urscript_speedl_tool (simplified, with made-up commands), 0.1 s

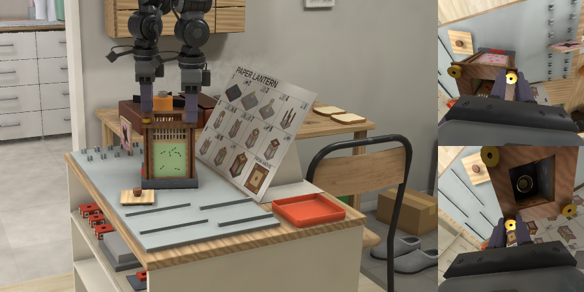R -62 403 1487, 0 100 0, -3 0 100, 22. L -183 403 1585, 0 100 0, -3 0 100, 23. Base. Camera 1362, 0 31 95, 100 -2 0

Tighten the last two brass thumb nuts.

right: speedl(in_tool([0.000, 0.000, 0.000, 0.00, 0.00, 0.00]), a=5)
right: rq_move(254)
left: speedl(in_tool([0.000, 0.000, 0.000, 0.00, 0.00, 0.00]), a=5)
left: rq_move(254)
set_base([0.000, 0.000, 0.00])
